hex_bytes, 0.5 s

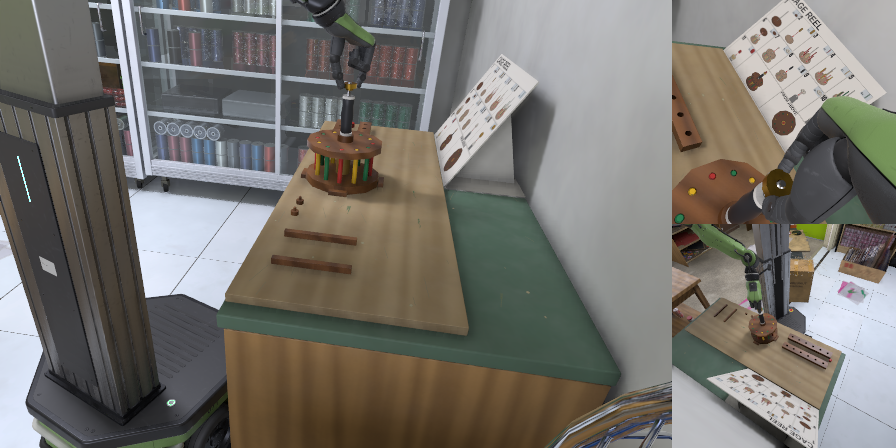R 44 193 986, 4 100 1, 89 -4 45, 14, tips 16 26 124, 15 66 125, 6 45 63, -10 43 56. Base. Camera 1169, 3 48 88, 100 -7 0

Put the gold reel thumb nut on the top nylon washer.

80B7FC84F80E7FC800DC77E674881F7E88AB81B80080681D8007F9819800800800
